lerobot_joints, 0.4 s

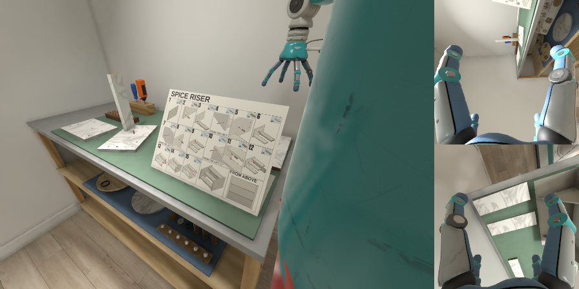R joints 79 122 -108 88 112 -68 -54, 219 -715 295, 0 0 -100, 88 47 0, 126, tips 0 -81 118, 80 0 119, 0 80 119, -80 0 119. L joints 36 59 -81 99 68 35 32, 462 172 182, 64 -77 -1, -53 -43 -74, 126, tips 0 86 115, 86 0 115, 0 -86 115, -86 0 115. Torso joints 619. Base. Head -59 30. Camera 122 -78 398, 45 -74 -50, -86 -51 0
{"right_j1.pos": 79.0, "right_j2.pos": 122.1, "right_j3.pos": -107.7, "right_j4.pos": 87.8, "right_j5.pos": 112.2, "right_j6.pos": -68.4, "right_j7.pos": -54.2, "right_grip.pos": 100, "right_thumb_x.pos": 0.0, "right_thumb_y.pos": -80.6, "right_thumb_z.pos": 118.5, "right_index_x.pos": 79.8, "right_index_y.pos": 0.0, "right_index_z.pos": 119.0, "right_middle_x.pos": 0.0, "right_middle_y.pos": 80.4, "right_middle_z.pos": 119.0, "right_ring_x.pos": -79.7, "right_ring_y.pos": 0.0, "right_ring_z.pos": 118.9, "left_j1.pos": 36.4, "left_j2.pos": 58.5, "left_j3.pos": -81.4, "left_j4.pos": 98.8, "left_j5.pos": 68.0, "left_j6.pos": 35.2, "left_j7.pos": 31.6, "left_grip.pos": 100, "left_thumb_x.pos": 0.0, "left_thumb_y.pos": 85.8, "left_thumb_z.pos": 114.6, "left_index_x.pos": 86.3, "left_index_y.pos": 0.0, "left_index_z.pos": 114.6, "left_middle_x.pos": 0.0, "left_middle_y.pos": -85.8, "left_middle_z.pos": 114.6, "left_ring_x.pos": -85.8, "left_ring_y.pos": 0.0, "left_ring_z.pos": 114.9, "t1.pos": 618.7, "forward.pos": 0.0, "left.pos": 0.0, "turn_left.pos": 0.0, "pan.pos": -59.1, "tilt.pos": 29.9}

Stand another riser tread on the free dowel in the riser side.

{"right_j1.pos": 70.4, "right_j2.pos": 109.0, "right_j3.pos": -121.8, "right_j4.pos": 80.3, "right_j5.pos": 125.7, "right_j6.pos": -47.3, "right_j7.pos": -71.9, "right_grip.pos": 100, "right_thumb_x.pos": 0.0, "right_thumb_y.pos": -80.3, "right_thumb_z.pos": 118.6, "right_index_x.pos": 80.1, "right_index_y.pos": 0.0, "right_index_z.pos": 118.8, "right_middle_x.pos": 0.0, "right_middle_y.pos": 80.0, "right_middle_z.pos": 119.1, "right_ring_x.pos": -80.0, "right_ring_y.pos": 0.0, "right_ring_z.pos": 118.7, "left_j1.pos": 36.4, "left_j2.pos": 58.5, "left_j3.pos": -81.4, "left_j4.pos": 98.8, "left_j5.pos": 68.0, "left_j6.pos": 35.1, "left_j7.pos": 31.6, "left_grip.pos": 100, "left_thumb_x.pos": 0.0, "left_thumb_y.pos": 85.7, "left_thumb_z.pos": 114.6, "left_index_x.pos": 86.4, "left_index_y.pos": 0.0, "left_index_z.pos": 114.5, "left_middle_x.pos": 0.0, "left_middle_y.pos": -85.6, "left_middle_z.pos": 114.8, "left_ring_x.pos": -85.3, "left_ring_y.pos": 0.0, "left_ring_z.pos": 114.7, "t1.pos": 618.7, "forward.pos": 0.0, "left.pos": 0.0, "turn_left.pos": 0.0, "pan.pos": -58.9, "tilt.pos": 29.9}
